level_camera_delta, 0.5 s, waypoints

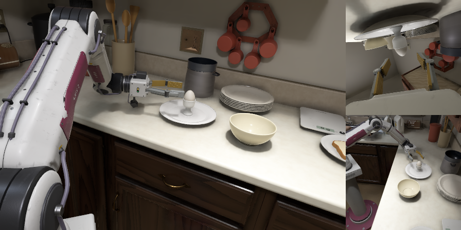R 50 309 858, 100 3 4, -4 0 100, 88. Camera 413, 4 44 90, 100 -9 0

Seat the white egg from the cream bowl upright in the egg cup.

R444456502502490500502
